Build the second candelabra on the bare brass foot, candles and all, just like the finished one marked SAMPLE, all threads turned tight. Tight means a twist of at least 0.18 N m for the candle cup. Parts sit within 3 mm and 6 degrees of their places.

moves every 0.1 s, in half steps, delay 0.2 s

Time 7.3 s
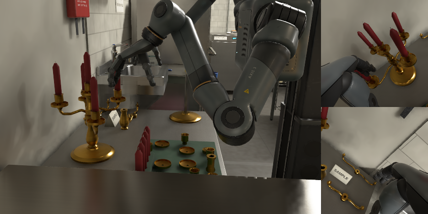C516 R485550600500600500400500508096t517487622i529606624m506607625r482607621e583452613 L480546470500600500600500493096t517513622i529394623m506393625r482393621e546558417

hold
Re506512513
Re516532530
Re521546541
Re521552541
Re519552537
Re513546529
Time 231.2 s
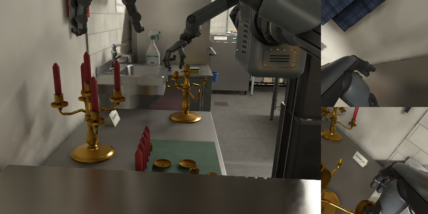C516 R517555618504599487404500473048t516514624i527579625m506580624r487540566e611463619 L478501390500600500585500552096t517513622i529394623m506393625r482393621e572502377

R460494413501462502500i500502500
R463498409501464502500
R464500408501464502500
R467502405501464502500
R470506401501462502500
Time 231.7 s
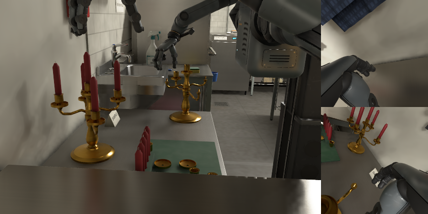C516 R506554595507599491419501442067t516505624i527589625m506589624r487540566e599469626 L478501390500600500585500552096t517513622i529394623m506393625r482393621e572502377

R474508400502462504500
R478510400502464504500
R483512400502464504500
R487514400502462504500
R492514400501464502500
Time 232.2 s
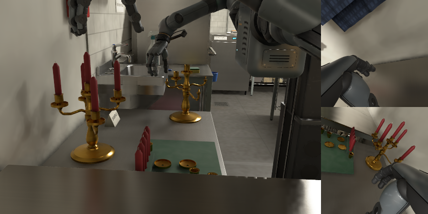C516 R499556568508600495444501417067t516505624i527589625m506589624r487540566e579479630 L478501390500600500585500552096t517513622i529394623m506393625r482393621e572502377

R495516399499464503500
R501518398499462503500e414540480
R506520398500462504500
R509522399500464504500
R515524398499464503500
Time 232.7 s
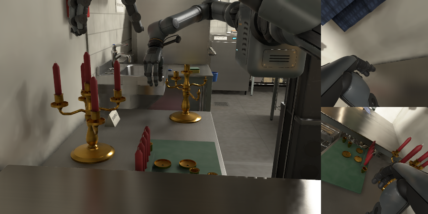C516 R497560543508600499473501404067t516505624i527589625m506589624r487540566e560489628 L478501390500600500585500552096t517513622i529394623m506393625r482393621e572502377

R520524400499464503500
R524526403499464503500e425532442
R527528402499462503500
R531530404500464504500
R533532405500464504500
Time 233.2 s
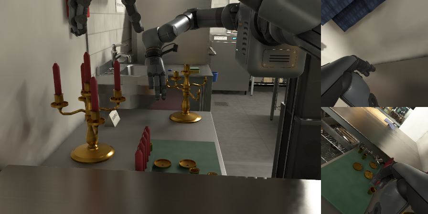C516 R502567513505600501511501401067t516505624i527589625m506589624r487540566e533502611 L478502390500600500585500552096t517513622i529394623m506393625r482393621e572502377

R537534408497464503500
R541538408496462502500
R544542414497464503500e462530412
R546546417497464503500
R544550423499464503500
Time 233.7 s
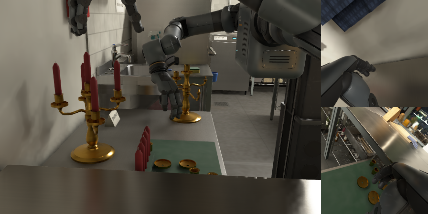C516 R512577488502600501545500411067t516505624i527589625m506589624r487540566e520512589 L478501390500600500585500552096t517513622i529394623m506393625r482393621e572502377

R543556430499464503500
R536558444496466502500
R528558461496472502500
R516546477498480501500
R507534490498486501500
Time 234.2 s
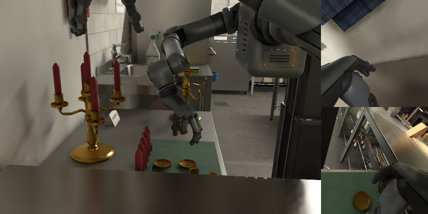C516 R523592469500600500571500430067t516505624i527589625m506589624r487540566e517523567 L478502390500600500585500552096t517513622i529394623m506393625r482393621e572502377

R502518499
hold
hold
hold
R500508500
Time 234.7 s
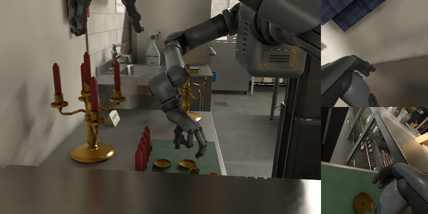C516 R524598467500600500577500436067t516505624i527589625m506589624r487540566e518525564 L478501390500600500585500552096t517513622i529394623m506393625r482393621e572502377

R500516500
R500528500
R500534500
R502534499e505510491
R500530500
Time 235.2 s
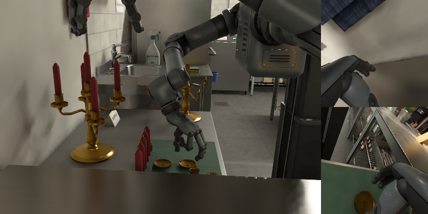C516 R524603467500600500577500436067t516505624i527589625m506589624r487540566e519528563 L478501390500600500585500552096t517513622i529394623m506393625r482393621e572502377

R500522500t501505500i500498500m500498500
R501516502t501502500m500499500
R501508502t500504500i500498500m500498500
Rt500499500i500499500m500499500
Ri500501500
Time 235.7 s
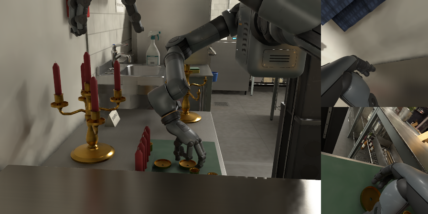C516 R524609467500600500577500436063t517507624i527587625m506588624r487540566e520530561 L478501390500600500585500552096t517513622i529394623m506393625r482393621e572502377

Rt500504500i499495500m500495500
Rt500506500i499490500m500490500
Rt500505500i500495500m500495500
Rt500504500i500495500m500495500
Rt500502500i500499500m500499500
Rt500506500i500497500m500497500r500500498
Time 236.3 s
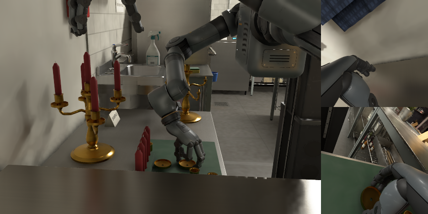C516 R524609467500600499577500436052t517511624i526579625m506580625r487540566e520530561 L478501390500600500585500552096t517513622i529394623m506393625r482393621e572502377

Rt501510499i500496499m500496499r500500497
Rt501511499r500500497
Rt501511499i500494500m500494499r500500497
Rt500511499r500500497
Rm500493499r500500497
Rr500500497
hold
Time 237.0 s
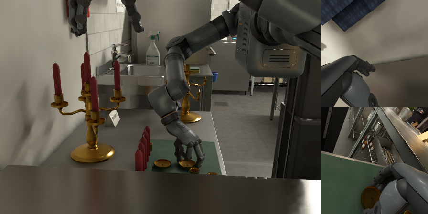C516 R524609467500600499577500436050t517513624i526579625m506580625r487540561e520530561 L478501390500600500585500552096t517513622i529394623m506393625r482393621e572502377

R500494500t501511499m500494499r500501498
R500484500
R500468500
R501452502r500501499
R499432507
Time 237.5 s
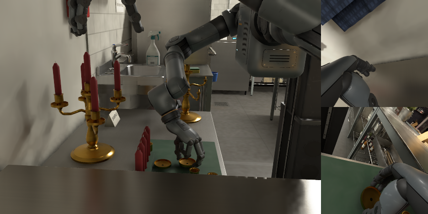C516 R524606467500600499577500436050t517513624i526579625m506580625r487541558e519528562 L478502390500600500585500552096t517513622i529394623m506393625r482393621e572502377

R498416514e484456527
R497404523r500501499e483448534
R497400532e488450541
R496400544e495452551
R496404553e500452557
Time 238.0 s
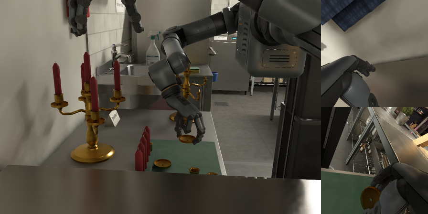C516 R524582472499600499577500436050t517513624i526579625m506580625r486543557e515517571 L478502390500600500585500552096t517513622i529394623m506393625r482393621e572502377

R496410563
R496414572
R497422579
R498428582
R501434588e537462575
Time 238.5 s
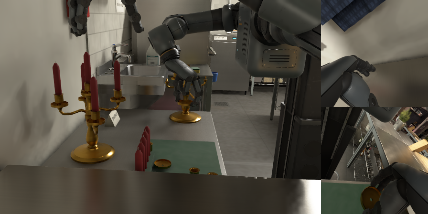C516 R523560487499600499577500436050t517513624i526579625m506580625r486543557e517507586 L478502390500600500585500552096t517513622i529394623m506393625r482393621e572502377

R503438593e546460576
R505444597e555462576
R508448600
R512452602
R515458603
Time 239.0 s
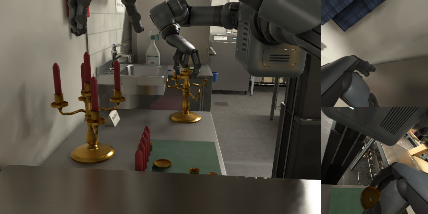C516 R523543512499600499577500436050t517513624i526579625m506580625r486543557e529497607 L478502390500600500585500552096t517513622i529394623m506393625r482393621e572502377

R517466604
R520470605e599456551
R525474607e610448544
R529478606e616450532
R531482607e623446518
